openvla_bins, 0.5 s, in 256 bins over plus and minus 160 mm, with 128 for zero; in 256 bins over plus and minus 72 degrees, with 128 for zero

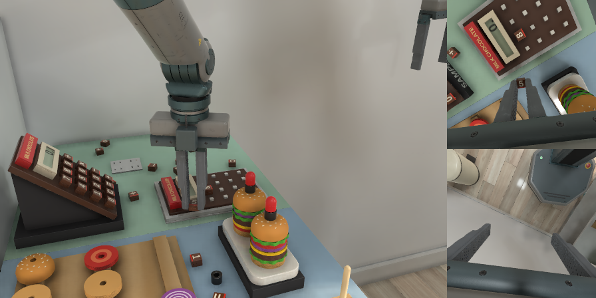R 573 -243 1118, 1 90 43, -81 25 -52, 128. L -55 95 740, 1 91 42, 99 4 -10, 17. Base. Camera 460, 0 -90 -43

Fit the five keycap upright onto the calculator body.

128 128 128 128 128 128 255 136 107 164 128 54 94 0 128 128 128
